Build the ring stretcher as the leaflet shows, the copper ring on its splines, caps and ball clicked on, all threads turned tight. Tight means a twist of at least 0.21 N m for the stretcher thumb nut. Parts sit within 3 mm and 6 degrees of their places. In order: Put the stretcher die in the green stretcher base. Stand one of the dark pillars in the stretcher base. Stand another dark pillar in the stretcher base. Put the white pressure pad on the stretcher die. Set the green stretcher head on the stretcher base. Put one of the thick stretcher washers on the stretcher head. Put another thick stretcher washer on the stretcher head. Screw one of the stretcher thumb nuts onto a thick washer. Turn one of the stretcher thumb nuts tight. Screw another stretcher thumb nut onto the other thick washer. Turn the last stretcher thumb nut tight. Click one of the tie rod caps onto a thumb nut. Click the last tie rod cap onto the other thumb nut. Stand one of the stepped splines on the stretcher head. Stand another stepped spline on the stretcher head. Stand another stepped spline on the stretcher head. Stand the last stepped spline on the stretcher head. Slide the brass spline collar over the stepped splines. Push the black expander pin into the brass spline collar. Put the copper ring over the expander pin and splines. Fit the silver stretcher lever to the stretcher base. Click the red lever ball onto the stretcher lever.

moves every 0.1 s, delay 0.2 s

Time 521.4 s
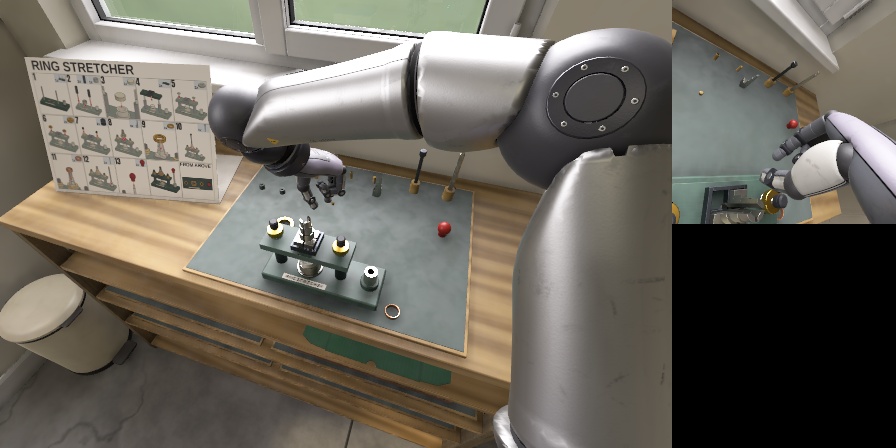C549 R494594342501600497583501556005t513526605i513552606m506536562r492534555e536529291 E488549

R528518543501467500500
R529519543501467501500
R529518543501467501500
R529519544501467501500
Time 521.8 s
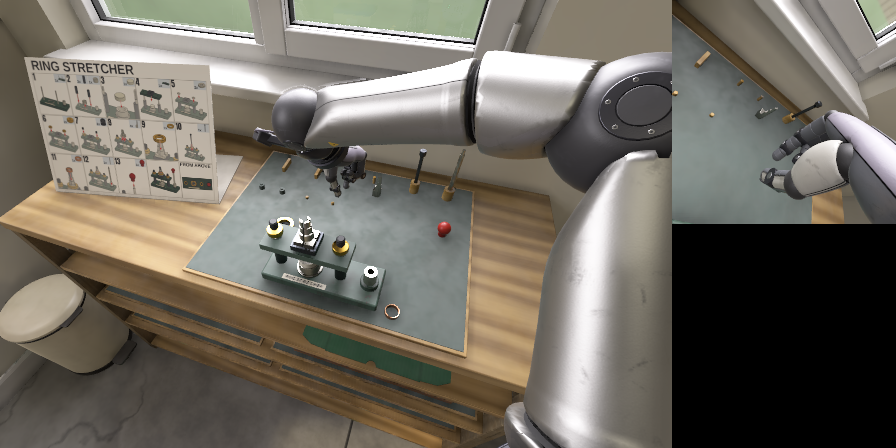C549 R503599355502600498558501581005t513527605i513552606m506536562r492534555e547533294 E488549

R529519544501466501500
R529520544501467501500
R529519543501467501500
R528519542502468501500
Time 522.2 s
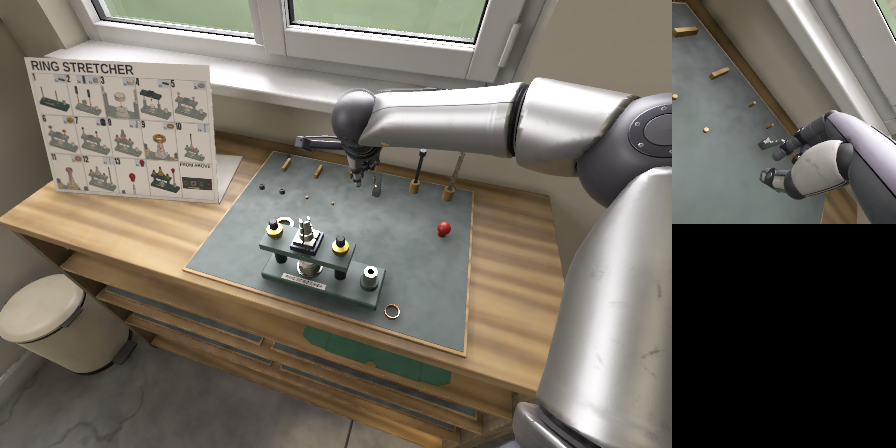C549 R513606371501600498521502598005t513527605i513552606m506536562r492534555e561543297 E488549

R525517537502472501500
R521516531502477501500
R515514522501483501500
R509513514501489500500
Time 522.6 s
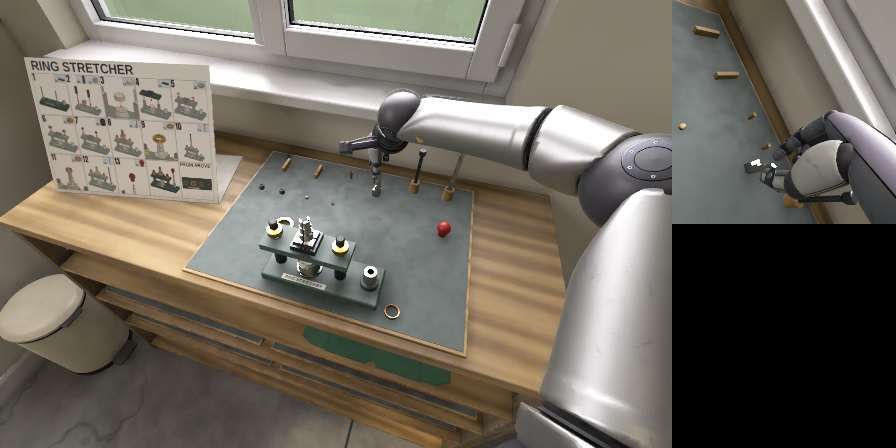C549 R521612382500600499492501600005t513527605i513552606m506536562r492534555e565551299 E488549

R505509507
hold
hold
hold
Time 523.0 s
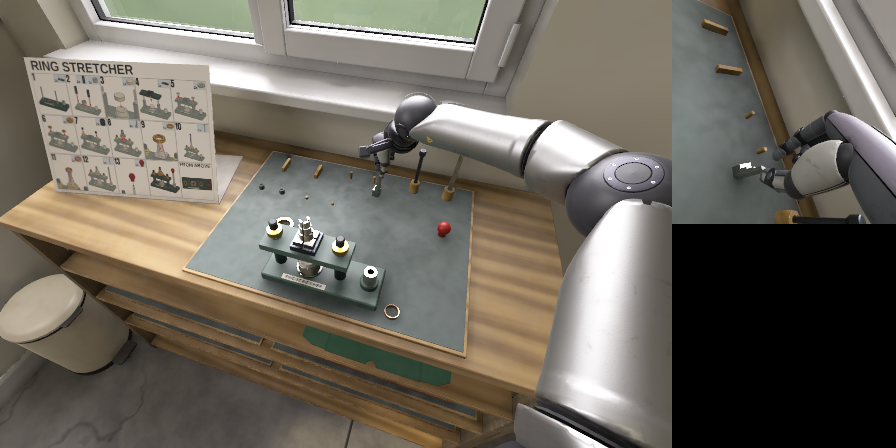C549 R524616387500600500480500598005t513527605i513552606m506536562r492534555e567557301 E488549

hold
R500504499
R501508499
R501511499
R500511499
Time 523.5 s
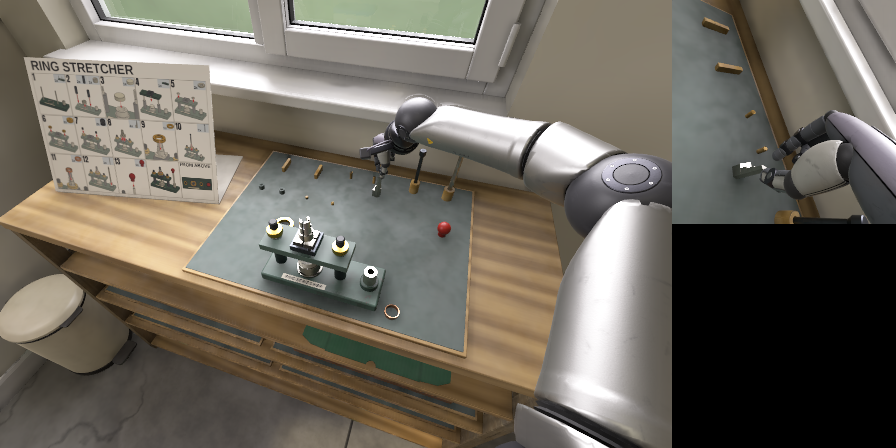C549 R524617387500600500479500598005t513527605i513552606m506536562r492534555e567557301 E488549

R500508499
R499505499
hold
hold
